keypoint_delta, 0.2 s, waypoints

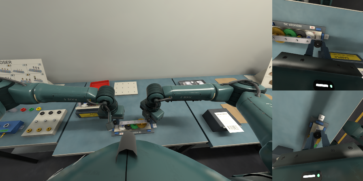R 71 461 243, 0 100 0, 63 0 -77, 23. L -112 460 229, 0 100 0, -100 0 3, 23. Base. Camera 543, 0 70 72, 100 0 0

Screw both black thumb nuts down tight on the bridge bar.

R499500500524500486476500514 L499500500526500509474500491 B500500500
